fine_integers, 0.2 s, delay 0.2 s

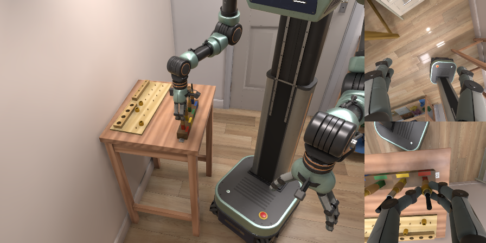R 345 -256 110, 3 2 -100, 88 48 4, 11, tips 0 -14 144, 12 14 146, -12 13 146. L 524 335 253, 0 0 -100, 0 -100 0, 126, tips 0 75 145, 12 -74 147, -12 -74 147. Base. Camera 972 410 850, -52 -56 -65, -69 72 -6
34518,-25620,11023,15975,26864,530,1066,0,-1389,14443,1152,1432,14606,-1151,1341,14593,52418,33489,25289,31406,-2,-34,12610,0,7515,14544,1152,-7409,14653,-1151,-7409,14653,0,0,0

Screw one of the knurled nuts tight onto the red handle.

34395,-25468,11055,23765,20143,319,0,0,1329,12866,1151,-900,13516,-1152,-771,13571,52415,33495,25284,31407,-2,-17,12610,0,7516,14544,1152,-7410,14652,-1152,-7410,14652,-1,-8,-3
